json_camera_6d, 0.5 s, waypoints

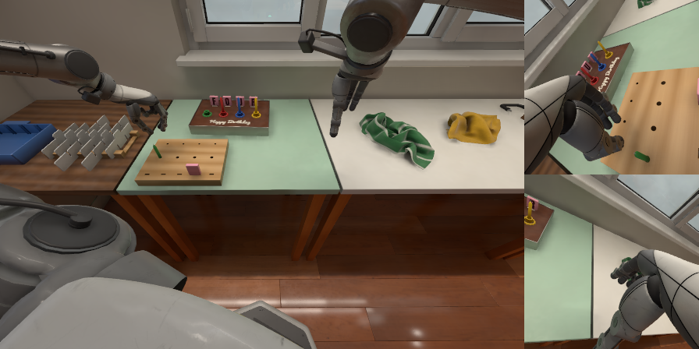R 173 -135 445, 0 67 74, 43 -67 61, 104, tips 9 -10 133, 25 112 135, 7 113 135, -11 113 131. L -338 -147 606, 0 66 75, -71 53 -47, 19, tips 16 -33 134, 26 -68 135, 7 -68 136, -10 -44 71. Base. Camera 486, 0 -67 -74
{"right": {"position": [0.173, -0.135, 0.445], "rotation": [-0.901, -0.320, 0.292, 0.433, -0.666, 0.607], "gripper": 0.104, "thumb": [0.009, -0.010, 0.133], "index": [0.025, 0.112, 0.135], "middle": [0.007, 0.113, 0.135], "ring": [-0.011, 0.113, 0.131]}, "left": {"position": [-0.338, -0.147, 0.606], "rotation": [0.708, 0.529, -0.468, -0.706, 0.530, -0.470], "gripper": 0.019, "thumb": [0.016, -0.033, 0.134], "index": [0.026, -0.068, 0.135], "middle": [0.007, -0.068, 0.136], "ring": [-0.010, -0.044, 0.071]}, "base": [0.000, 0.000, 0.000]}

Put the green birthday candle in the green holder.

{"right": {"position": [0.173, -0.135, 0.445], "rotation": [-0.901, -0.320, 0.293, 0.433, -0.665, 0.608], "gripper": 0.104, "thumb": [0.009, -0.010, 0.133], "index": [0.025, 0.112, 0.135], "middle": [0.007, 0.113, 0.135], "ring": [-0.011, 0.113, 0.131]}, "left": {"position": [-0.356, -0.113, 0.609], "rotation": [0.707, 0.526, -0.473, -0.707, 0.524, -0.475], "gripper": 0.019, "thumb": [0.016, -0.033, 0.134], "index": [0.026, -0.068, 0.135], "middle": [0.007, -0.068, 0.136], "ring": [-0.010, -0.044, 0.071]}, "base": [0.000, 0.000, 0.000]}
